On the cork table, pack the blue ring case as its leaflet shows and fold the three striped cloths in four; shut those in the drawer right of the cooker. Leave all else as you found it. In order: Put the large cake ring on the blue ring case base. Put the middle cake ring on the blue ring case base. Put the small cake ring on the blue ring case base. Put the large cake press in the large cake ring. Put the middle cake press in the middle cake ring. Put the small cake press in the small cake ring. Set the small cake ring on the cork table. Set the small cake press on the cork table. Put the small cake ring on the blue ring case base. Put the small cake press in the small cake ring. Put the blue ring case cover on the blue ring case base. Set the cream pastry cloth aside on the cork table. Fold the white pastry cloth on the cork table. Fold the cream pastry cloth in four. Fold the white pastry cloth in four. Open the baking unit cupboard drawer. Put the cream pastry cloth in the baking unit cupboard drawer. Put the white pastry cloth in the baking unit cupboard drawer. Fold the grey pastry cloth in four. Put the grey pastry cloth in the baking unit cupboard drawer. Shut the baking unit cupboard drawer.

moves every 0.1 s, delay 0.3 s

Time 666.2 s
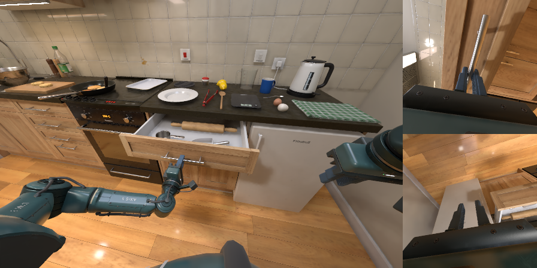C536 R579571299507594534402500520025e633545239 L481614358519500598500600500011e403583294 E512535

L498500489
L498500489e498499499
L498500489
L498500489
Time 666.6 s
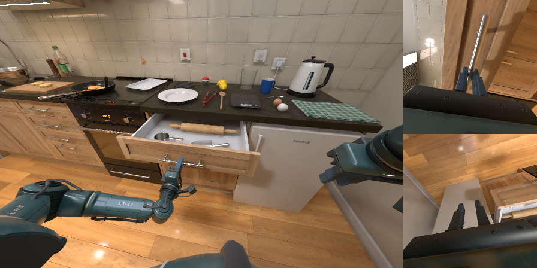C536 R579571299507594534402500520025e633545239 L480614354519500598500600500011e402583293 E512535

L498500489
L498500489
L498500490
L499501491
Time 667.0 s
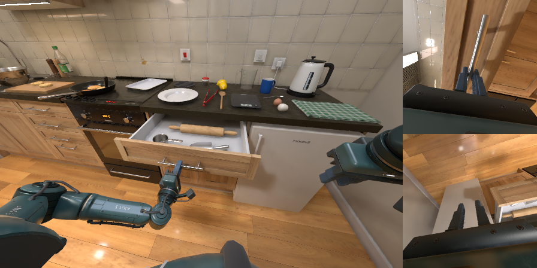C536 R579571299507594534402500520025e633545239 L479614350519500598500600500011e400583292 E512535

L499501492
L499501493
L499501493
L499501494
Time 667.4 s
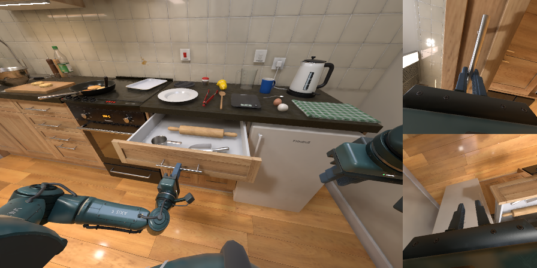C536 R579571299507594534402500520025e633545240 L479614346519500598500600500011e399583290 E512535

L499501495
hold
hold
L500501498
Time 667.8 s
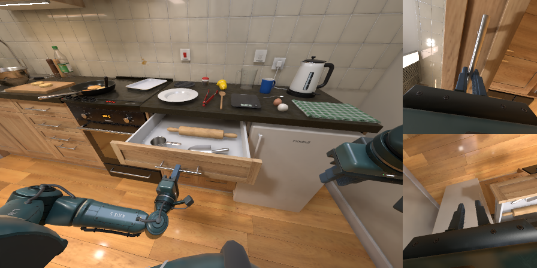C536 R579571299507594534402500520025e633545240 L478613344519500598500600500011e399583290 E512535

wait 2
L499501495
L499501493
L499501491
L499501491
L498501491
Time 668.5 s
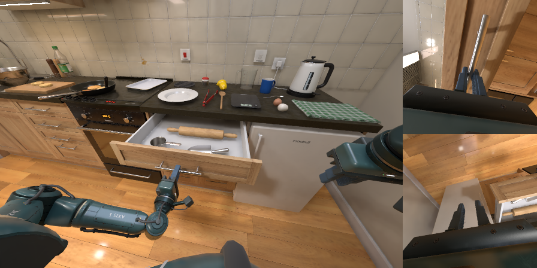C536 R579571299507594534402500520025e633545239 L478613343519500598500600500011e398584289 E512535

L499501491
L499501494
hold
hold
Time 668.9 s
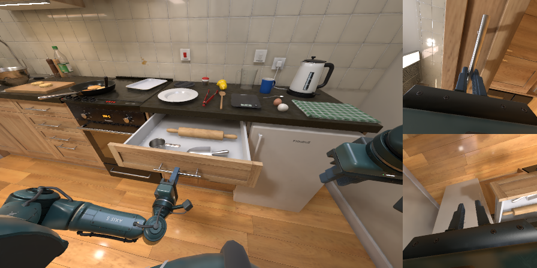C536 R579571299507594534402500520025e633545240 L477613340519500598500600500011e398584288 E512535

hold
L500501496
L499501493
L499501490
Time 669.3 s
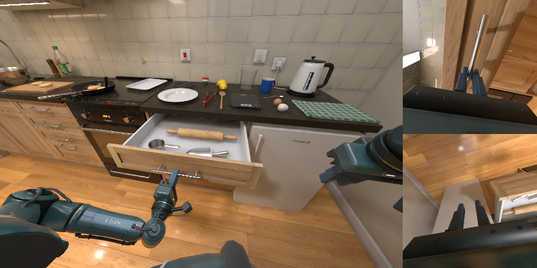C536 R579571299507594534402500520025e633545240 L477613339519500598500600500011e398584288 E512535

L498501490
L499501491e500500500
L499501492
hold
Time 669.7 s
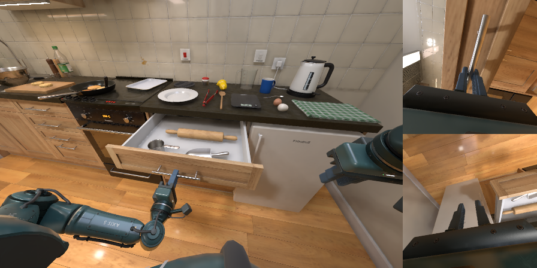C536 R579571299507594534402500520025e633545240 L477613337519500598500600500011e397584287 E512535

L500501497
hold
hold
L500501498
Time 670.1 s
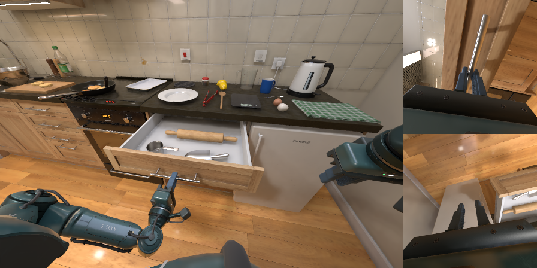C536 R579571299507594534402500520025e633545240 L476613335519500598500600500011e397584287 E512535

L499501496
L499501493
L499501491
L499501490
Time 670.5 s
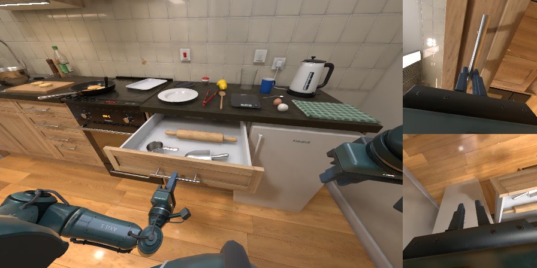C536 R579571299507594534402500520025e633545240 L476613334519500598500600500011e397584287 E512535

L499501491
L499501492
L499501494
hold
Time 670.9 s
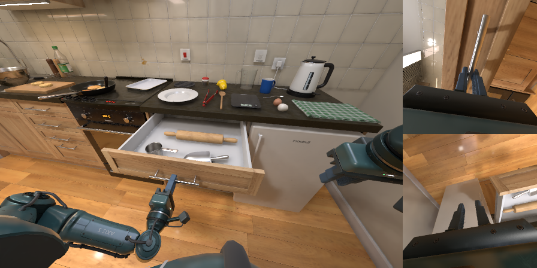C536 R579571299507594534402500520025e633545240 L476613331519500598500600500011e396585286 E512535

hold
hold
L500501496
L499501493
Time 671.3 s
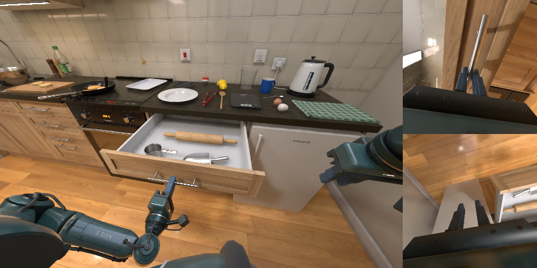C536 R579571299507594534402500520025e633545240 L475613330519500598500600500011e396585285 E512535

L499502491
L499502490
L499502491
L499502491
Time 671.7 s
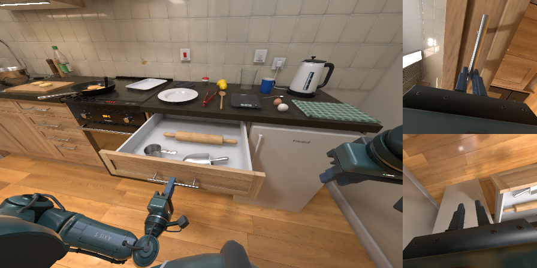C536 R579571299507594534402500520025e633545240 L475613328519500598500600500011e396585285 E512535

L499502494
hold
hold
hold
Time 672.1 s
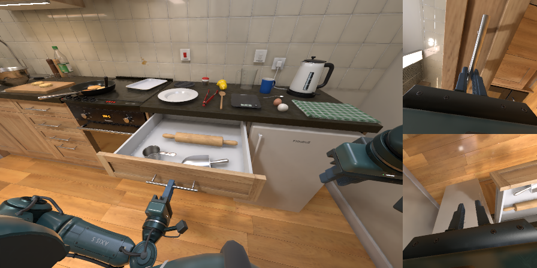C536 R579571299507594534402500520025e633545240 L475613325519500598500600500011e395586283 E512535

hold
hold
L500501496
L499501493
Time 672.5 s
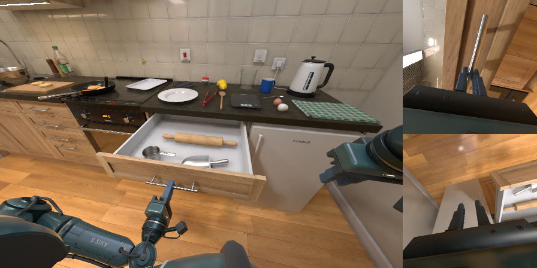C536 R579571299507594534402500520025e633545240 L474613325519500598500600500011e395586283 E512535

L499501491
L499501491
L499501494
hold
hold
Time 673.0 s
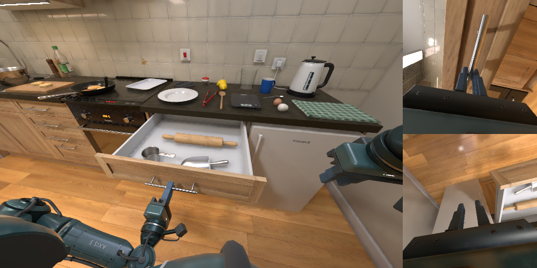C536 R579570299507594534402500520025e633545240 L474613323519500598500600500011e395586282 E512535

hold
L500501496
L499501493
L499501491
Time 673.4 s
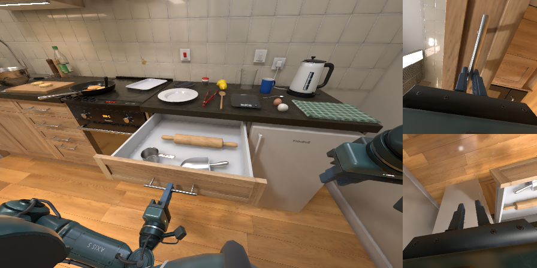C536 R579570299507594534402500520025e633545240 L474613322519500598500600500011e395586282 E512535

L499501491e501500500
hold
hold
L500501499
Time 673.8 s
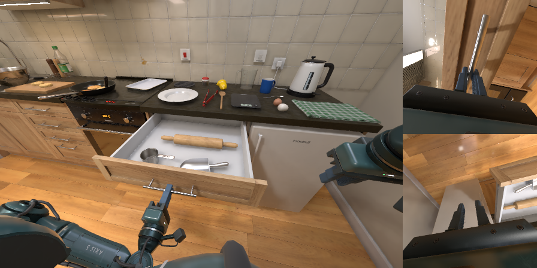C536 R579570299507594534402500520025e633545240 L474613320519500598500600500011e395587281 E512535

hold
hold
L500501496
L499501493
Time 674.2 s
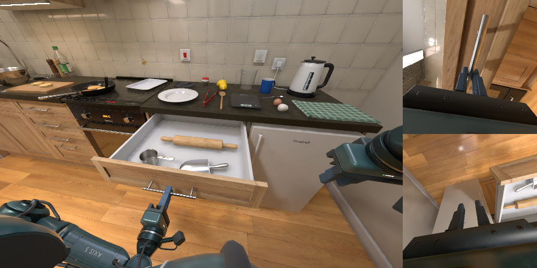C536 R579571299507594534402500520025e633545239 L473613319519500598500600500011e395587282 E512535

L499501491
L499501491
hold
hold
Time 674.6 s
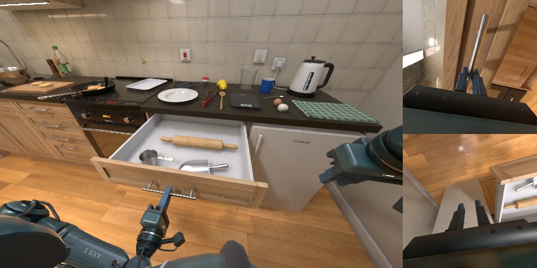C536 R579571299507594534402500520025e633545239 L473613318519500598500600500011e395587281 E512535

hold
hold
hold
hold
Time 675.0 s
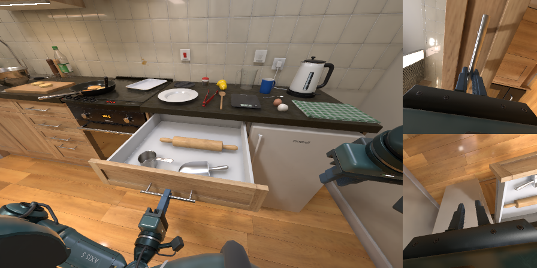C536 R579571299507594534402500520025e633545239 L473613316519500598500600500011e394587280 E512535

L501501501 B499500500
L501501503 B497500500
L501501505 B494500500
L502501508 B492500500
L502501509 B490500500
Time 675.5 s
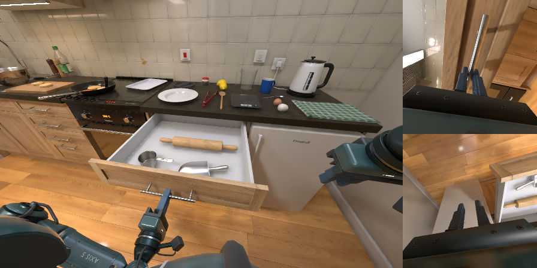C536 R579571299507594534402500520025e633545240 L473613317519500598500600500011e394587281 E512535

L503501511 B489500500
L503501512 B487500500
L503501514 B486500500
L503501515 B485500500
